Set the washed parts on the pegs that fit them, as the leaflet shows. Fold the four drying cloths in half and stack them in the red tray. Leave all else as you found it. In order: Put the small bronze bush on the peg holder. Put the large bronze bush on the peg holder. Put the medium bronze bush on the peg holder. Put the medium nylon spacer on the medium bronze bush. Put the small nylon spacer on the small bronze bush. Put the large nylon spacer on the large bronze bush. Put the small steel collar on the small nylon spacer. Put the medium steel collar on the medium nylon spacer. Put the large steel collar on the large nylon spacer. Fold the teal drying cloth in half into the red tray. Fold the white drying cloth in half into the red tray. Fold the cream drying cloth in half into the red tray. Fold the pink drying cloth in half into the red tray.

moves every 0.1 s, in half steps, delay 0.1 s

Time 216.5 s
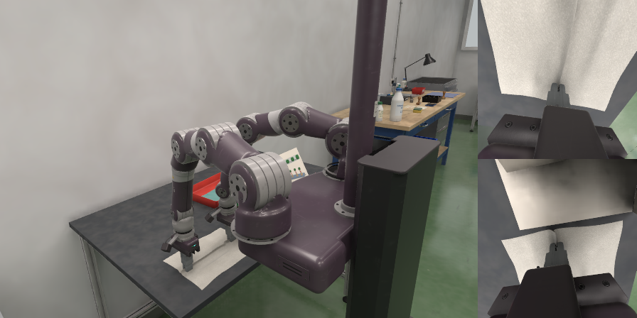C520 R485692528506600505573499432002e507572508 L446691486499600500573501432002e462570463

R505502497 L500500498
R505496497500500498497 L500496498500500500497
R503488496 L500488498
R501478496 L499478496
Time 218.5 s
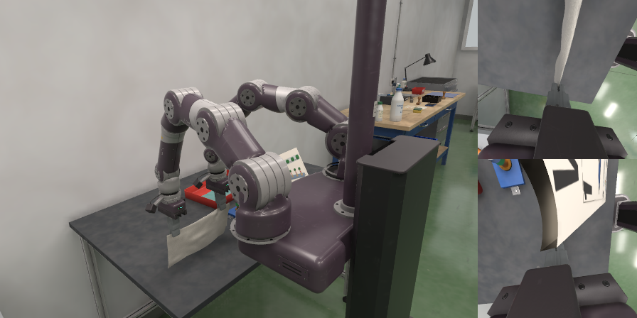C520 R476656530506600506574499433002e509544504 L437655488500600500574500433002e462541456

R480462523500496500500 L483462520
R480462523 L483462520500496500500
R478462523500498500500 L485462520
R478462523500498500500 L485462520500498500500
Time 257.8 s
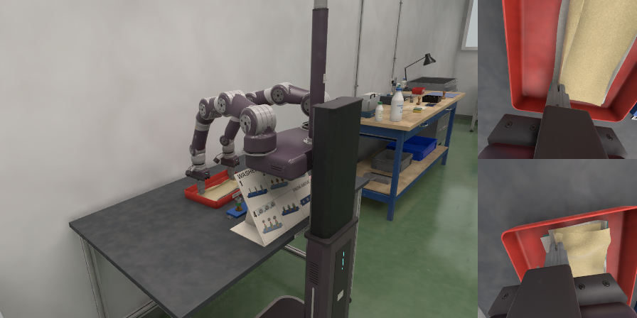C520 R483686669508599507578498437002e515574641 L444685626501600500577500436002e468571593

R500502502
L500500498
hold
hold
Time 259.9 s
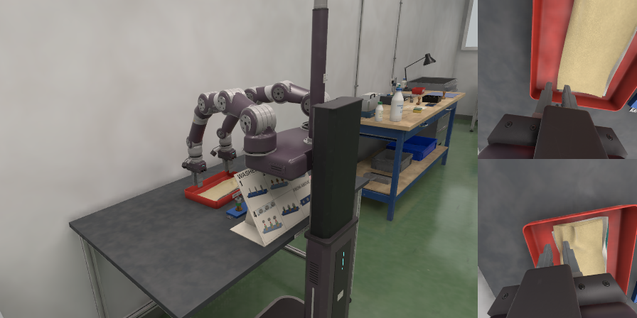C520 R480676672507600507578499437022e515568641 L441675629499600501577501436022e467565592

hold
hold
hold
hold
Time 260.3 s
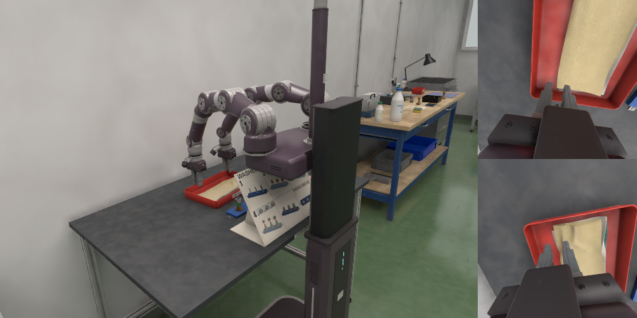C520 R480675672507599507578499437022e515567641 L441674629500600500577501436022e467564592

R502494498500494500528 L500494500500494500528
R502492498500488500500 L500492500500486500500
R504488499498480500500 L498488502500480500500
R505486497498476500500 L498486502500474500500
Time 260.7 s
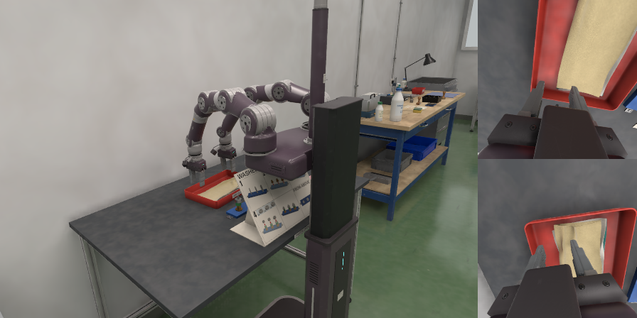C520 R480675672507600507581498442050e515566641 L440673629500600500581500441050e467563592

R504484499498470500500 L497484504500468500500
R504482499498466500500 L499482504500466500500
R504482499498464500500 L499482504500464500500
R505482497496462499500 L499482504500464500500
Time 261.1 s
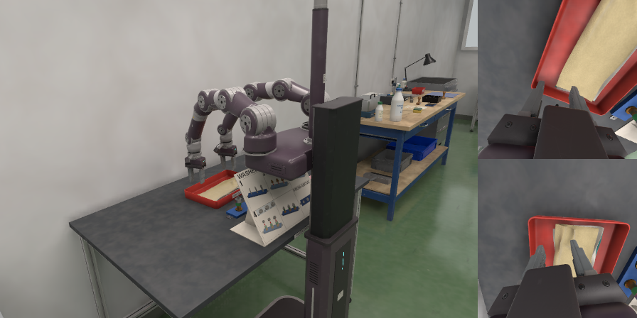C520 R480672672506600507592497461050e516563641 L440670630500600500592500461050e467562592

R505482497496462499500 L497484504500464500500
R505484497498464500500 L497484504500464500500
R504484499498464500500 L497484504500462500500
R504486499496464499500 L497484504500462500500
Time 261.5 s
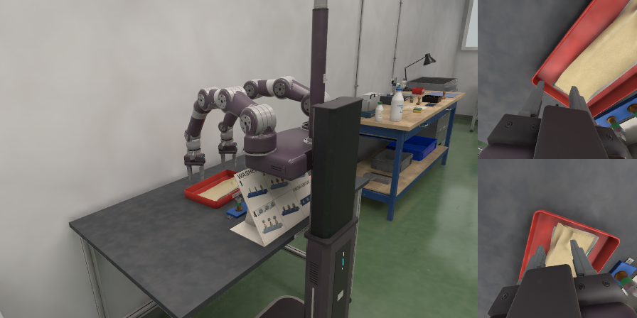C520 R481668672504600506599497487050e516559641 L439667631500600500599500487050e467560592

R502486498496464499500 L499484504500464500500
R503486496498464500500 L500486502500464500500
R505486497498464500500 L500488502500464500500
R505488497498464500500 L500488500500464500500
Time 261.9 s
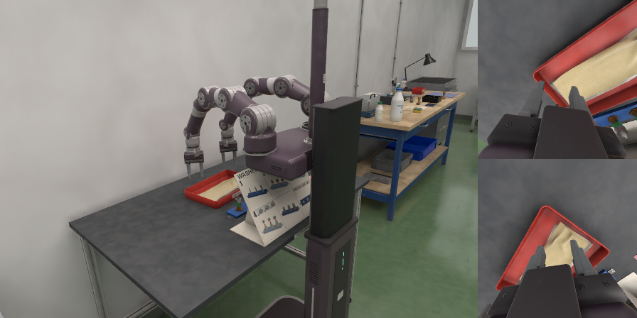C520 R481666672503600504599497514050e517557642 L438664632500600500599500514050e467559592

R502486498498464500500 L500488502500464500500
R502488498498464500500 L500488502500464500500
R502488498496464499500 L500488502500464500500
R505490497496464499500 L500488500500464500500
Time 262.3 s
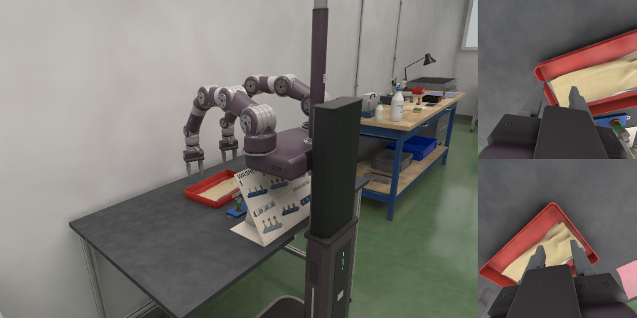C520 R482664672502600503592497539050e518554642 L438662633500600500592500539050e468558592

R505490497498464500500 L500490500500462500500
R505490497498462500500 L500490500500462500500
R502490498498464500500 L500490502502464500500
R502490498498464500500 L500490502502464500500
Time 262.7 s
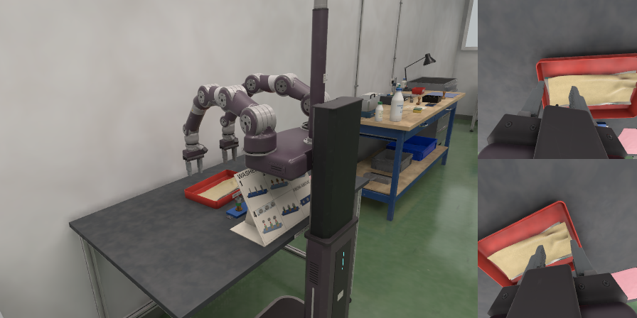C520 R482662671501600501578498563050e519553642 L438661633500600500578500562050e468557592

R502492498498464500500 L500492500500464500500
R502492498498464500500 L500492500500464500500
R502492498500464498500 L500492500500464500500
R502492498500464498500 L500492500500464500500
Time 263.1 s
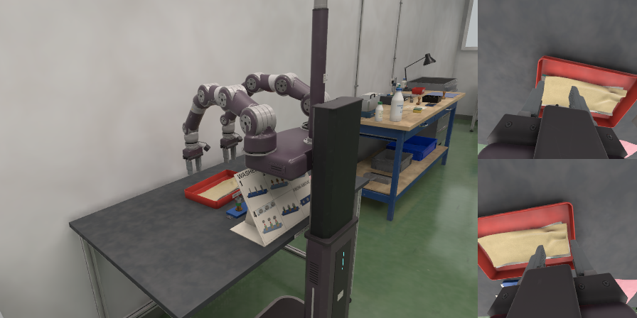C520 R482661672502600500559499581050e519552642 L437659634500600501559499581050e468556592

R503494496500462500500 L500494500500464500500
R502494498500462500500 L500494500500464500500
R504494499500464500500 L502494500500464500500
R502492498500464500500 L500494500500464500500
